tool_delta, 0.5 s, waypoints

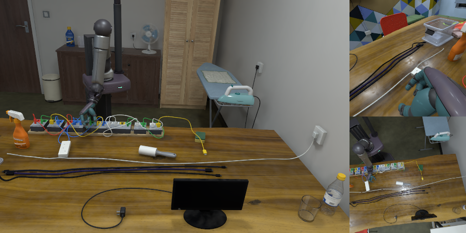R -431 745 1354, 42 80 -44, -82 11 -56, 19, tips 15 23 124, 15 71 126, 6 43 74, -10 40 66, -21 39 59. Base. Camera 1647, 3 43 90, 100 -7 0

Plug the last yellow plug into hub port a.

R567344612477520519501t500500500i500500500m500500500r500500499l500500500
